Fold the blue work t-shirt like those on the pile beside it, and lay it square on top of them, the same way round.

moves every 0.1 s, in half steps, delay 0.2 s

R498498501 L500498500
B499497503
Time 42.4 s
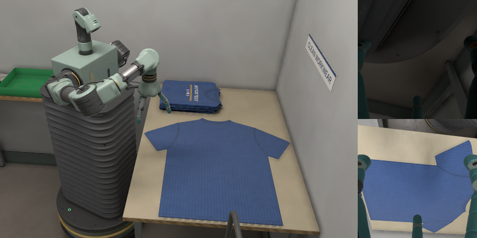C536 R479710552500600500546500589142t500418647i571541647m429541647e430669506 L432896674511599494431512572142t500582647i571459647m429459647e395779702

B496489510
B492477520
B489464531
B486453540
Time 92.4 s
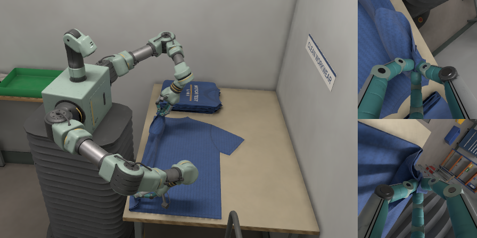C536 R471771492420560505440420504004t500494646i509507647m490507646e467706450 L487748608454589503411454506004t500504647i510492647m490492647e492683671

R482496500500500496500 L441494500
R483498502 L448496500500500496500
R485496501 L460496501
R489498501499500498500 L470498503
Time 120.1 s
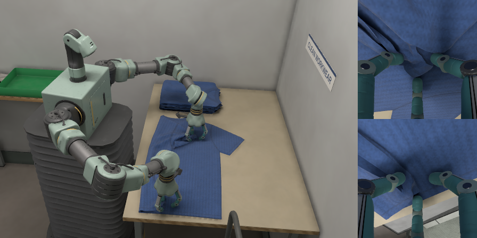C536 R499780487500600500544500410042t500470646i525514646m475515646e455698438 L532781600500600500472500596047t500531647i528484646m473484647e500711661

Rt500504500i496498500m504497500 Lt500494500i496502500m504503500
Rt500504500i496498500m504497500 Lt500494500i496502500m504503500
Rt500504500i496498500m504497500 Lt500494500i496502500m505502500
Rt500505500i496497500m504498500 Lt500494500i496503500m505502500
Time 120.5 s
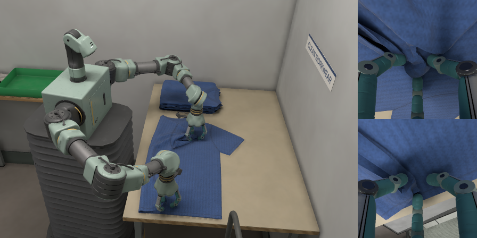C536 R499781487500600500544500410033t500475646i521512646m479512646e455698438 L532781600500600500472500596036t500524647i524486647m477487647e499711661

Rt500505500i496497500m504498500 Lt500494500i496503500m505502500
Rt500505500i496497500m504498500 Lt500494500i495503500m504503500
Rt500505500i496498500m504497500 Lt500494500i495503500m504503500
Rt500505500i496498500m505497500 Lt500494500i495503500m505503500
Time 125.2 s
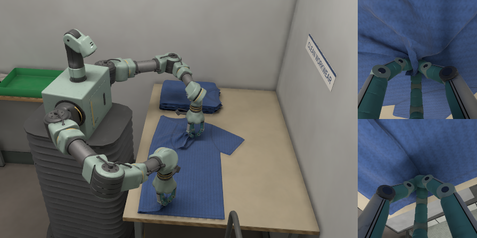C536 R498777488500600500545500410000t500494647i509497647m505506644e454696437 L531776600500600500472500596004t500506647i510492647m492493647e499708662

R494480501 L491470500
R494482501t500517490i476494485m510485489 L492474502
R496484500 L494478501
Rt500516490i477495486m509486489
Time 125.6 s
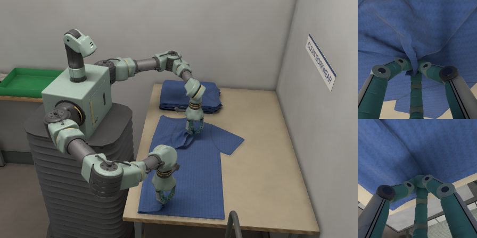C536 R497775488500600500545500410000t500494647i509497647m505506644e453694437 L530771600500600500472500596004t500506647i510492647m492493647e499705663

R498494501t500513493i482497490m505488493
Rt500509494i486500493m501490495
Rt500505497i491503497m496493499
Rt500504497i493503497m496493499
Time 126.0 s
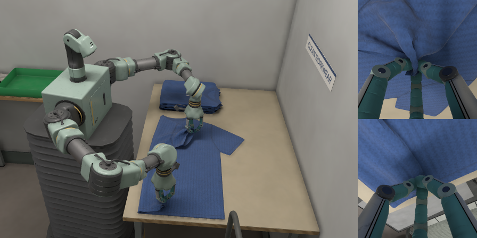C536 R497773488500600500545500410000t500493648i509498647m503507645e453693437 L530769600500600500472500596004t500506647i510492647m492493647e499704663

hold
Rt500501498i496502498m497497499
Rt500489500i507509500m486504501
R496498500t500477500i520516501m474511502
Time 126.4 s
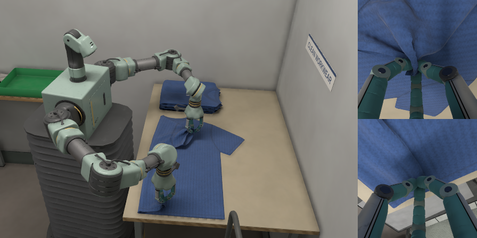C536 R497773488500600500545500410000t500492647i509501647m498505645e453693437 L530769600500600501472500596004t500506647i510492647m492493647e499704663

Rt500475500i523516500m474513501
Rt500482499
Ri508505499
Rt500497500m497502500
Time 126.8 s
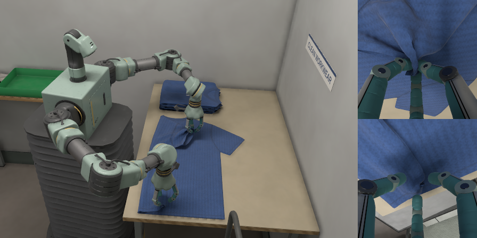C536 R496773488500600500545500410046t500469647i527516647m473515647e453693437 L530769600500600501472500596004t500506647i510492647m492493647e499704663

hold
Rt500501500i499500500
R496496500t500501500i499499500m501500500
Rt500501500m501499500
R493498499i499499500
R493498499
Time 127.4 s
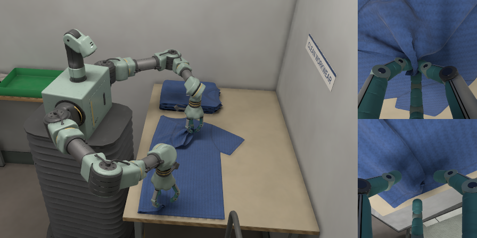C536 R496773488500600500545500410056t500464646i531518647m469518646e453693437 L530769600500600501472500596004t500506647i510492647m492493647e499704663

R490498498
R490498498
R491498500
R493500499
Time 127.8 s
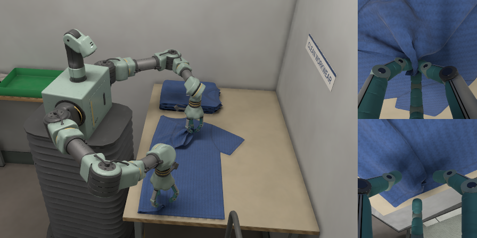C536 R495773488500600500544500410054t500465646i530518647m469517646e452693436 L530769600500600500472500596004t500506647i510492647m492493647e499704663

R494500501
hold
R496498500
R496500500499500498500
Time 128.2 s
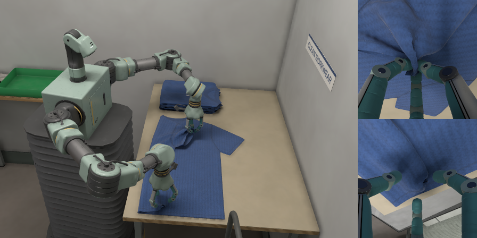C536 R494773488500600500545500410054t500465646i530518647m469517646e452694436 L530769600500600501472500596004t500506647i510492647m492493647e499704663

R497502499
R497508499
R498512501
R498518501
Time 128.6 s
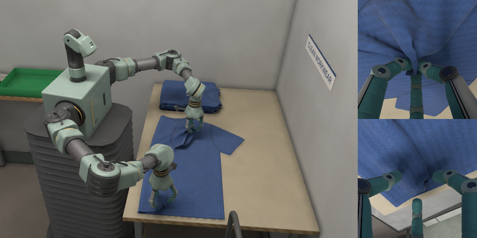C536 R494774488500600500545500411054t500465646i530518647m469517646e451694436 L530769600500600501472500596004t500506647i510492647m492493647e499704663

R498520501
R497520499
R497518499
R498516501
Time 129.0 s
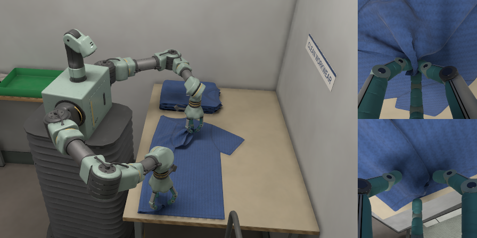C536 R494777488500600500545500410054t500465646i530518647m469517646e452695436 L530769600500600501472500596004t500506647i510492647m492493647e499704663

R498512501
R498508501
hold
hold
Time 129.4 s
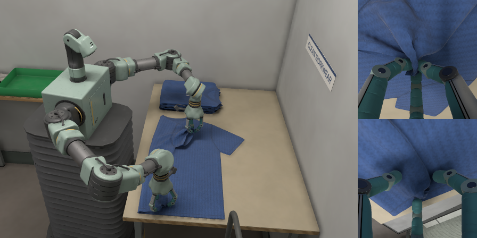C536 R494780488500600500545500410054t500465646i530518647m469517646e452697436 L530769600500600501472500596004t500506647i510492647m492493647e499704663

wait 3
Rt500502500i498499500m502499500
Rt500505500i496497500m504498500
Ri496497500
Rt500505500i496497500m504498500
Rt500505500i496498500m504498500
